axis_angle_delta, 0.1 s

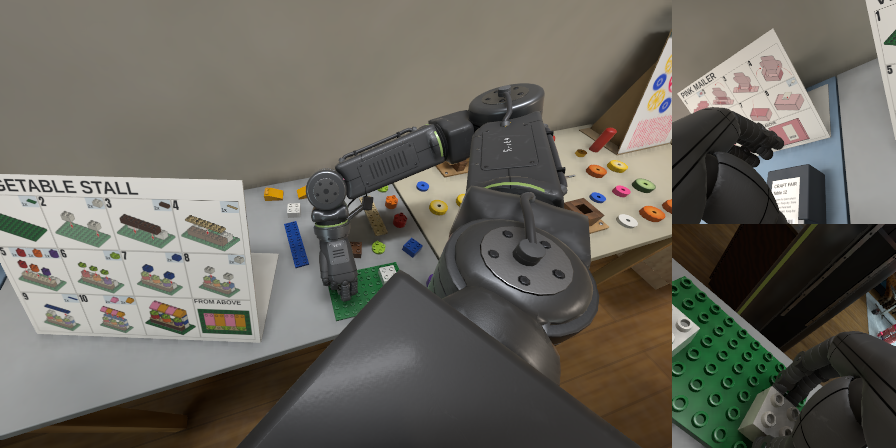R 255 -237 26, 0 1 -100, -84 54 1, 26, tips 13 18 104, 20 57 105, 5 57 105, -9 36 47, -18 35 43. L 488 330 317, 0 0 -100, -100 0 0, 81, tips 13 10 103, 18 -89 104, 3 -90 105, -11 -90 102, -24 -88 86. Base. Head -46 52. Camera 104 -54 520, 43 -45 -79, -72 -69 0

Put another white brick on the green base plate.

right position: -0.1 0.0 -0.4; gripper: 1.1; thumb: 0.0 2.3 -0.7; index: -0.2 -1.2 -0.4; middle: 0.0 -1.2 -0.5; ring: 0.0 0.1 0.0; little: 0.0 0.0 0.0
left position: 0.0 0.0 0.0; rotation: -0.12 -0.99 -0.02 0.1
